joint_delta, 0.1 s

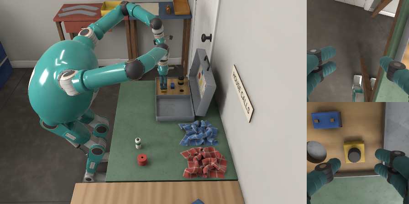R joints 135 44 -97 86 -71 78 -21, 548 -34 77, 3 -1 -100, -4 -100 1, 46, tips 0 -32 145, 12 31 147, -12 31 147. L joints 133 73 -92 102 -81 81 -25, 566 207 127, 20 3 -98, 14 -99 0, 60, tips 0 39 145, 12 -38 147, -12 -38 147. Torso joints 354. Base. Camera 461 -1264 1014, 1 75 -66, 100 -4 -2

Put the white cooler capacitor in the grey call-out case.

R517572497574500504505502t500499500i500501500m500501500 L500500500500500500500501t500501500i500500500m500500500 B500500500
